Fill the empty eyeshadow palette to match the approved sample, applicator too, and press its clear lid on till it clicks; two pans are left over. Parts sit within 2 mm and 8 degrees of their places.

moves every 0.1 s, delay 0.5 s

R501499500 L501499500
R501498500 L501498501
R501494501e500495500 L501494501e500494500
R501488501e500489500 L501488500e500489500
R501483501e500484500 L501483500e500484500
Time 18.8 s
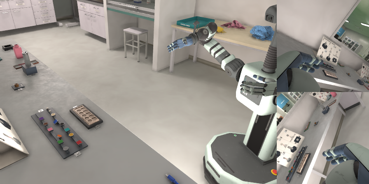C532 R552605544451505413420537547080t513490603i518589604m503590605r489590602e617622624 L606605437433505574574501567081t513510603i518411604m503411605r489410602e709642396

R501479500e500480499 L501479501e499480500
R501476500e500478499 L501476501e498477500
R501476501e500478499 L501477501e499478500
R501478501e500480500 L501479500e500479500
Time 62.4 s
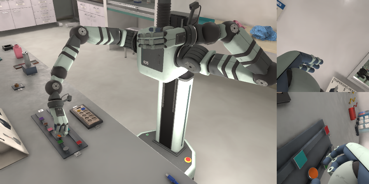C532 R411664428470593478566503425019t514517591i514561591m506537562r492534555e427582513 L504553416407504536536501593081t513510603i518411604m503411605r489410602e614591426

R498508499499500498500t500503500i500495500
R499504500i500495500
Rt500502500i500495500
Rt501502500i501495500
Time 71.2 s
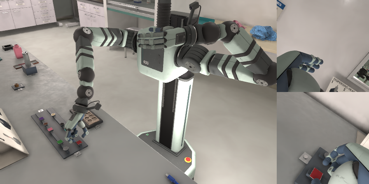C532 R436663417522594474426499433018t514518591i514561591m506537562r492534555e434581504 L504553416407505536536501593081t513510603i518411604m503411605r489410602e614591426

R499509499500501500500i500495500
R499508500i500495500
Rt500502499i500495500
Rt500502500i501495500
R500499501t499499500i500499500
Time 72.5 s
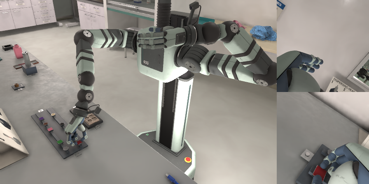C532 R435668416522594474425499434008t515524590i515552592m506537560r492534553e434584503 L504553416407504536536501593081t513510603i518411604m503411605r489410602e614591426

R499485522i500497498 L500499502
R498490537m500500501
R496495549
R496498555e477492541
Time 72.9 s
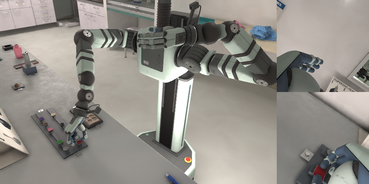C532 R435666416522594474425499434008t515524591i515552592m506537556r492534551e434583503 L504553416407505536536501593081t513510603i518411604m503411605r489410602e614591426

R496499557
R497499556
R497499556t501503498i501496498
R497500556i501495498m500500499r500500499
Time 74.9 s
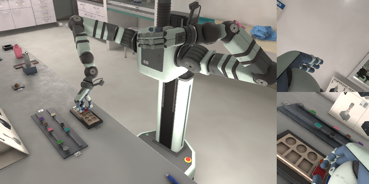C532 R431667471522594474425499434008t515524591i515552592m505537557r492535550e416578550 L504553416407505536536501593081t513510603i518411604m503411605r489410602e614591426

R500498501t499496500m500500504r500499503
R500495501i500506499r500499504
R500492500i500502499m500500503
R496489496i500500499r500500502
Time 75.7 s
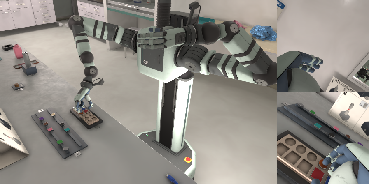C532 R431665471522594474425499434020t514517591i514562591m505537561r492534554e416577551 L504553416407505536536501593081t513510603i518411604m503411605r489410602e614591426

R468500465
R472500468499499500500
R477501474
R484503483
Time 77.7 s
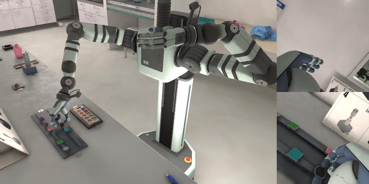C532 R409668446522594474426499433009t514523591i515553591m505537562r492534555e418582533 L504553416407505536536501593081t513510603i518411604m503411605r489410602e614591426

hold
R500499501t500505498i501494498
R501493502t500503499i501495499m500500497r500500498
R504486504t500502499i501496499r500500498
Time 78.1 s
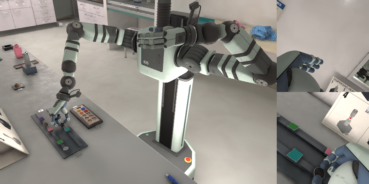C532 R409668446522594474426499433008t514524591i515552592m505537562r492534555e418582533 L504553416407505536536501593081t513510603i518411604m503411605r489410602e614591426

R514485511m500500497
R526489519m500500499r500501499
R534494526e499493516
R538498528e499495515
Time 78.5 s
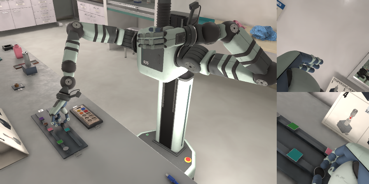C532 R409667446522594474426499433008t515524591i515552592m505537559r492534552e418581533 L504553416407505536536501593081t513510603i518411604m503411605r489410602e614591426

R536501526500501500500e499497510
R529504522
R518508514
R508511507
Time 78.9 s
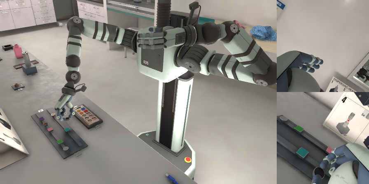C532 R418662453522594474426499433008t515524591i515552592m505537556r492535550e418576539 L504553416407504536536501593081t513510603i518411604m503411605r489410602e614591426

R502508502
hold
hold
hold
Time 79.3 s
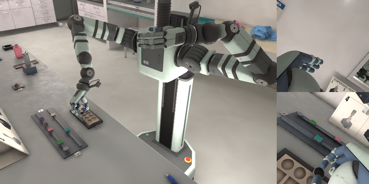C532 R430664462522594474425499434008t515524591i515552592m505537557r492535550e417576542 L504553416407505536536501593081t513510603i518411604m503411605r489410602e614591426

R500500501t500501499i500498499
R500501500t499500500i500499500
Rt500499500i500501500
R500500501
R500500501t500498500i500502500
Rt500496500i499506500m500500503r500499502
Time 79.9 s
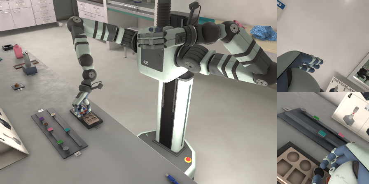C532 R431666463522594474425499434008t515524591i515552592m505537557r492535550e417577542 L504553416407505536536501593081t513510603i518411604m503411605r489410602e614591426

R500499501t499493500i498509499m500500504r500499504
R500498501t499495500m500500504
R500495501t499498500m500500503r500500503
R500491500i500501500
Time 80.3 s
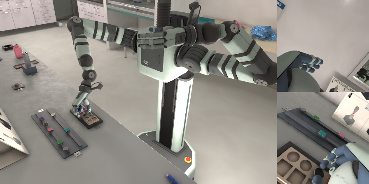C532 R431667462522594474425499434009t514523591i515553592m505537557r492535550e417578541 L504553416407505536536501593081t513510603i518411604m503411605r489410602e614591426

R498488494t500501500
R495488486
R491492472
R487497461
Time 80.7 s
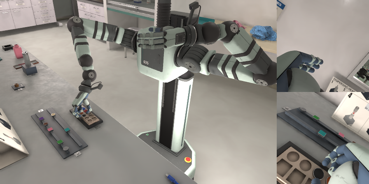C532 R431666462522594474425499434019t514517591i514561592m505537561r492534554e417577542 L504553416407505536536501593081t513510603i518411604m503411605r489410602e614591426

R485499454
R483499452
R483499451
R484499452
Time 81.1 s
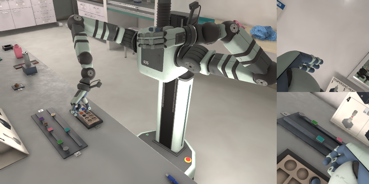C532 R429662458522594474425499434019t513518591i514561592m505537562r492534555e419574537 L504553416407505536536501593081t513510603i518411604m503411605r489410602e614591426

R486500458e513517467
R488501465e512517473
R491504477e509515480
R495505487
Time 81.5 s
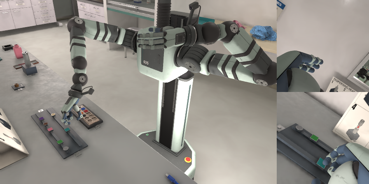C532 R422661438522594474425499434019t513518591i514561592m505537562r492534555e423577522 L504553416407505536536501593081t513510603i518411604m503411605r489410602e614591426

R497504495
hold
hold
hold
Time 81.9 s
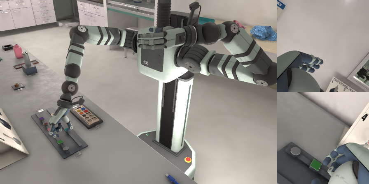C532 R417662420522594474425499433019t513518591i514561592m505537562r492534555e428583510 L504553416407505536536501593081t513510603i518411604m503411605r489410602e614591426

hold
hold
R500498502
hold
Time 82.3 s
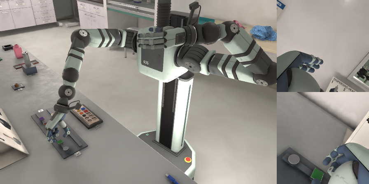C532 R416664418522594474425499434019t513518591i514561592m505537562r492534555e429585509 L504553416407505536536501593081t513510603i518411604m503411605r489410602e614591426

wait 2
R499504501500498500500t501503500i501496500
R498509500500497500500t501505500i501495500
R498510500500496499500i501495500
R498508500500497500500i500495500
R499504501500498500500i500495500
R500501501t500502500i500495500
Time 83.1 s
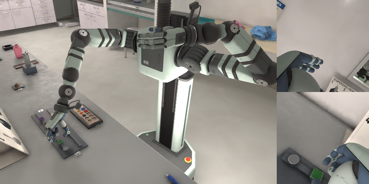C532 R416663418522594474425499433019t513518591i514561592m505537562r492534555e429585509 L504553416407504536536501593081t513510603i518411604m503411605r489410602e614591426

Rt500503500i501495500
Rt500499499i500499499
Rt500502498i500497498r500500499
Rt500503498m500500497r500500497
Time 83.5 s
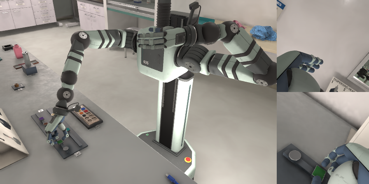C532 R415667417523594475429499430010t514523591i515555592m505537562r492534555e429588508 L504553416407505536536501593081t513510603i518411604m503411605r489410602e614591426

Rt500505499i500496499
Rt500504499i501496499
R500499502t500502499i501497499m500500497r500500498
R501493503
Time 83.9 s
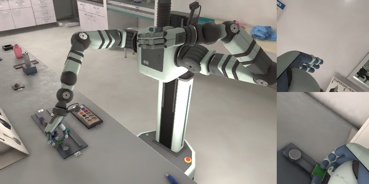C532 R415667417524594475429499429009t514523591i515552592m506537562r492534555e429588508 L504553416407504536536501593081t513510603i518411604m503411605r489410602e614591426

R502486506i500497499r500501498
R507484519499501500500r500501499
R513489533
R518494544500501500500
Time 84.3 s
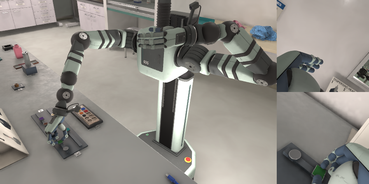C532 R415667417524594475429499429008t515524591i515552592m506537559r492534552e429588508 L504553416407504536536501593081t513510603i518411604m503411605r489410602e614591426

R520497549500501500500
R521499551500502500500e488489535
R522500552e489492535
R522499552501501500500t500502499i501496498e491493534
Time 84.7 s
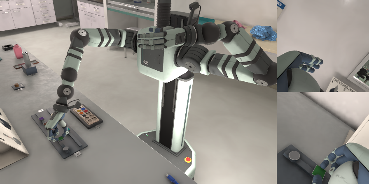C532 R417663422524594475429499430008t515524591i515552592m506537557r492535550e426581515 L504553415407504536536501593081t513510603i518411604m503411605r489410602e614591426

R521499550500501500500t500503499i501495498m500500499r500500499
R518502544500501500500t500503498i501495497m500500498
R515505536t500504498i501494497r500501498
R509508522t500503498i501495497m500500498
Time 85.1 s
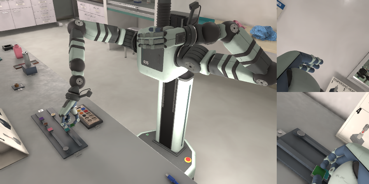C532 R425662443523594474427499432008t515524591i515552592m506537557r492535550e420576530 L504553416407504536536501593081t513510603i518411604m503411605r489410602e614591426

R504511510t500502499i501497499
R501508503t500501499m500500501r500500501
R500503501500501500500i500497499m500500502r500499502
hold
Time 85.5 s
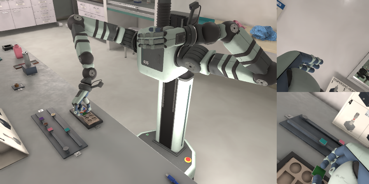C532 R434663463522594473426499433008t515524591i515552592m506537555r492535549e418575542 L504553416407505536536501593081t513510603i518411604m503411605r489410602e614591426

hold
hold
hold
hold
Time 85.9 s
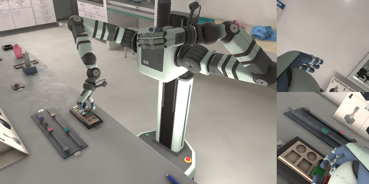C532 R435666467522594474426499433008t515524591i515552592m506537555r492536549e417577543 L504553416407505536536501593081t513510603i518411604m503411605r489410602e614591426

R501500500
hold
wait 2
R500501501i500498499
R499502501t500500501i500499500
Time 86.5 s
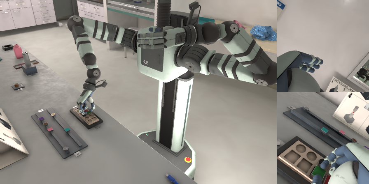C532 R435666467522594474425499434008t515524591i515552592m506537556r492535550e417577543 L504553416407505536536501593081t513510603i518411604m503411605r489410602e614591426

Rt500499500i500501500
hold
Rt500498500i500502500
Rt500498500i500502500
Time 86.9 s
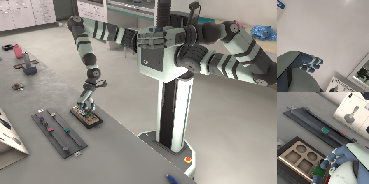C532 R436667467522594474425499434008t515524591i515552592m506537556r492535550e417577542 L504553416407505536536501593081t513510603i518411604m503411605r489410602e614591426

R501499501t499495500i499506500
R501498501t499494500i499508500m500500503r500499503
R500495501t499497500m500500505r500499504
R499492501r500499504
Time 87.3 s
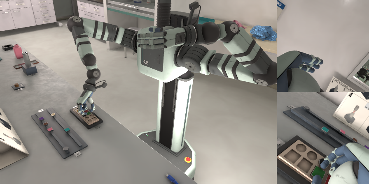C532 R435667467522594474425499434010t515522591i515553592m506537556r492535550e417577542 L504553416407505536536501593081t513510603i518411604m503411605r489410602e614591426

R493489501m500500503
R486488501
R473491500m500500501r500500501
R463495499
R455499499
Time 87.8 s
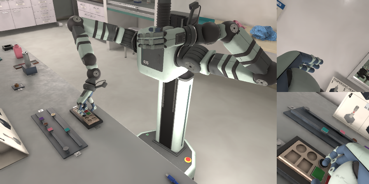C532 R435666467522594474425499434019t514517591i514561592m506537560r492534553e417576543 L504553416407505536536501593081t513510603i518411604m503411605r489410602e614591426

R451500499
R451500499e497510510
R453500499500499500500
R458500500
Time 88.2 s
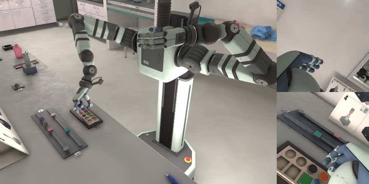C532 R427662466522594474425499434019t514517591i514562592m506537562r492534555e417575550 L504553416407504536536501593081t513510603i518411604m503411605r489410602e614591426

R466500499
R478503500
R488505500
R495504501
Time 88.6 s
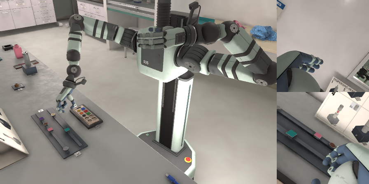C532 R406662466522594474425499434019t514517591i514562592m506537562r492534555e415579554 L504553416407505536536501593081t513510603i518411604m503411605r489410602e614591426

hold
hold
hold
hold
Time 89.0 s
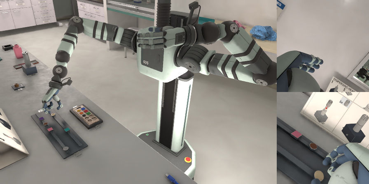C532 R393663465522594474426499433019t514517591i514562592m506537562r492534555e415581553 L504553416407505536536501593081t513510603i518411604m503411605r489410602e614591426

R500504500t500502499i500498499
R499509499t501505500i501494500
R499510500t501505500
R500508501i501495500
R500504500499500500500i500495500
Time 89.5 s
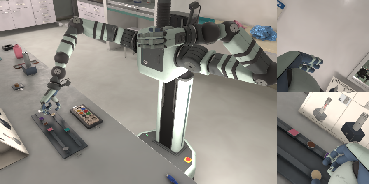C532 R392664465522594474426499433019t514517591i514562592m506537562r492534555e415581552 L504553416407505536536501593081t513510603i518411604m503411605r489410602e614591426

Rt500501500i500495500
R501499501t500502500i500495500
Rt500500499i500499499
Rt500502498i501498498r500500499
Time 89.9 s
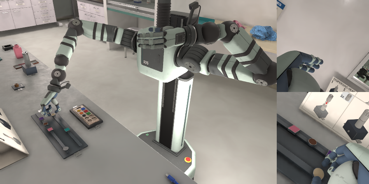C532 R392668465522594474426499433011t514522591i515556592m506537562r492534555e414583551 L504553416407505536536501593081t513510603i518411604m503411605r489410602e614591426

R500500501t500503498i501497498m500500497r500500498
Rr500500497
Rt500504499i500495499
R501499501m500500497r500500498
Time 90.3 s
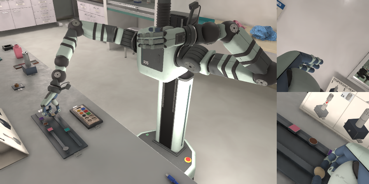C532 R392668465522594474426499433009t514523591i515552592m506537562r492534555e414583551 L504553416407505536536501593081t513510603i518411604m503411605r489410602e614591426

R502492501r500500498
R506486500i501495498m500500497r500500498
R520485497
R536490495t500502498i501496498m500500498r500500498
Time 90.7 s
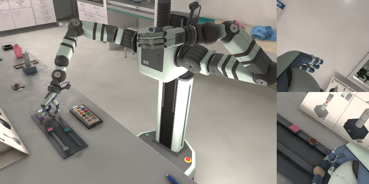C532 R392668465522594474426499433008t515524590i515552591m506537559r492534553e414583551 L504553416407505536536501593081t513510603i518411604m503411605r489410602e614591426

R547494493t500501499i500497499r500501499
R553497492m500500501e502495487
R556499492
R555500493501500500500r500501501
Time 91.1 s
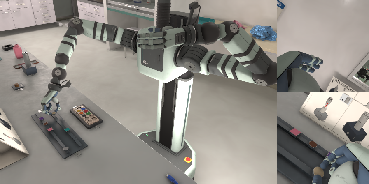C532 R396664464522594474426499433008t515524591i515552592m506537556r492534551e415581552 L504553416407505536536501593081t513510603i518411604m503411605r489410602e614591426

R548501493
R540503494
R525508497
R511510499
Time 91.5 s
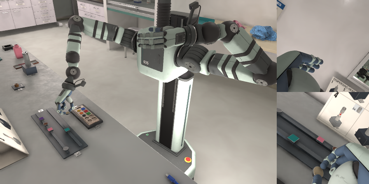C532 R418662461522594474426499433007t515524591i515552592m506537556r492534549e416577547 L504553416407505536536501593081t513510603i518411604m503411605r489410602e614591426

R503507501
hold
hold
hold
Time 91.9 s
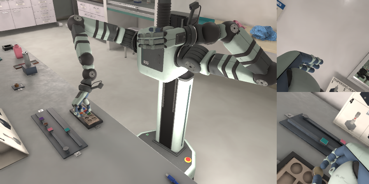C532 R434664458522594474426499433007t515524591i515552592m506537556r492535550e419575536 L504553416407504536536501593081t513510603i518411604m503411605r489410602e614591426

R500500501501500504500
R500500501502500509500
R500500501503500511500
R500500501503500510500
R500499501502500507500
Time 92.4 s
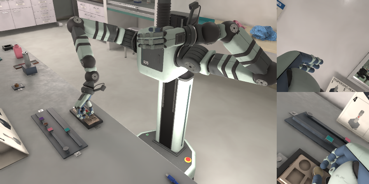C532 R435666458522594474426499433007t515524591i515552592m506537556r492535550e419576535 L504553416407505536536501593081t513510603i518411604m503411605r489410602e614591426

R500499501
hold
hold
hold
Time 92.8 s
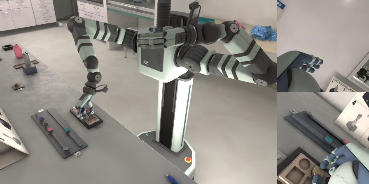C532 R435666458511597478426493433007t515524591i515552592m506537556r492535550e422574527 L504553416407504536536501593081t513510603i518411604m503411605r489410602e614591426

R500501501i500498499m500500501
R501502500t500501500i500499500m500500501
Rt500499500i500501500m500500499
R500500501m500500499
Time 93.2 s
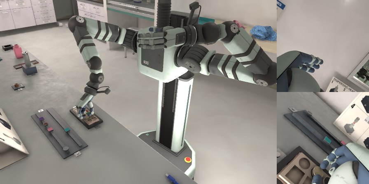C532 R435666458507597479427490433007t515524591i515552592m506537556r492535550e423573525 L504553416407505536536501593081t513510603i518411604m503411605r489410602e614591426

Rt500498500i500502500
Rt499496500i499506500m500500503r500499502
R500498501t499493500i499508499m500500504r500499503
R500497501i499507499m500500505r500499504
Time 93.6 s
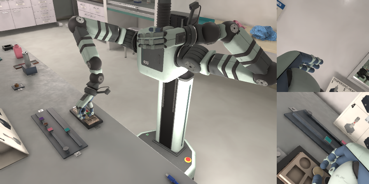C532 R435667458507597479427490433007t515524591i515552592m506537557r492535550e423574525 L504553416407505536536501593081t513510603i518411604m503411605r489410602e614591426

R500495501t500498500
R499492501
R495489498500500499500m500500501r500500501
R488488495499501498500e496498512
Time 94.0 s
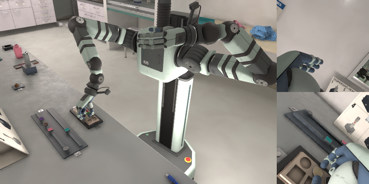C532 R435667458507597479427490433013t514521591i514556592m506537558r492535551e423574525 L504553416407505536536501593081t513510603i518411604m503411605r489410602e614591426

R477491488499501497500e493504514
R468496483499500496500
R461499479498500495500
R457500478498500495500
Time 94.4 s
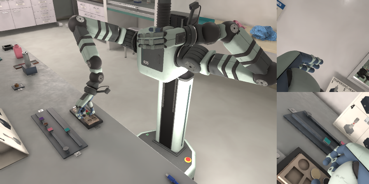C532 R434665458507597479427491433019t514517591i514561592m506537562r492534555e423571526 L504553416407504536536501593081t513510603i518411604m503411605r489410602e614591426

R457500478498500494500
R459499479498500495500
R464500481498500496500
R471501484498500496500
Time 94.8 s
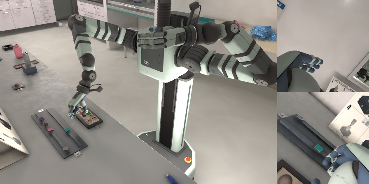C532 R424662451512597477426493433019t514517591i514561592m506537562r492534555e421574531 L504553416407505536536501593081t513510603i518411604m503411605r489410602e614591426

R480503490
R489505495499501499500
R496504499
hold
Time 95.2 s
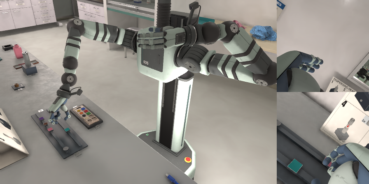C532 R406662441519595475425498433019t514517591i514561592m506537562r492534555e420579529 L504553416407505536536501593081t513510603i518411604m503411605r489410602e614591426

hold
R500504501t500502500i500498500
R500509501500499500500t501505500i501495500
R500510501
